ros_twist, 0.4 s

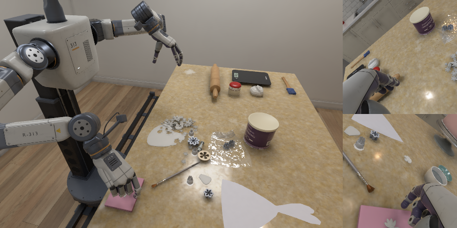R 517 -467 33, 0 0 -100, 90 -44 0, 44, tips 15 7 118, 15 88 120, 6 44 75, -9 40 66, -21 39 60. L 507 69 213, 0 0 -100, -100 0 0, 96, tips 15 12 123, 21 -106 124, 4 -106 125, -13 -107 122, -28 -104 102. Base. Camera 730 -769 563, -19 78 -60, 97 23 0

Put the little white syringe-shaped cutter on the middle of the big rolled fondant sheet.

right_twist: {linear: {x: -0.001, y: 0.000, z: 0.084}, angular: {x: 0.00, y: 0.00, z: 0.00}}
right_gripper: {position: 0.043}
right_thumb: {thumb_x: 0.000, thumb_y: 0.000, thumb_z: 0.000}
right_index: {index_x: 0.000, index_y: 0.000, index_z: 0.000}
right_middle: {middle_x: 0.000, middle_y: 0.000, middle_z: 0.000}
right_ring: {ring_x: 0.000, ring_y: 0.000, ring_z: 0.000}
right_little: {little_x: 0.000, little_y: 0.000, little_z: 0.000}
left_twist: {linear: {x: 0.000, y: 0.000, z: 0.000}, angular: {x: 0.00, y: 0.00, z: 0.00}}
left_gripper: {position: 0.096}
left_thumb: {thumb_x: 0.000, thumb_y: 0.000, thumb_z: 0.000}
left_index: {index_x: 0.000, index_y: 0.000, index_z: 0.000}
left_middle: {middle_x: 0.000, middle_y: 0.000, middle_z: 0.000}
left_ring: {ring_x: 0.000, ring_y: 0.000, ring_z: 0.000}
left_little: {little_x: 0.000, little_y: 0.000, little_z: 0.000}
cmd_vel: {linear: {x: 0.000, y: 0.000}, angular: {z: 0.000}}
